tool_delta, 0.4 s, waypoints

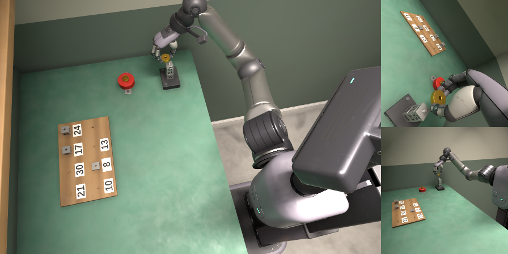R -48 754 595, 1 100 -1, -94 0 -34, 22, tips 12 21 104, 20 56 106, 5 55 105, -8 36 47. Base. Camera 902, 4 91 41, 100 -5 0

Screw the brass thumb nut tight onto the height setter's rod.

R494489504501500500485t501516495i499492498m500491497r500500500 B500500500
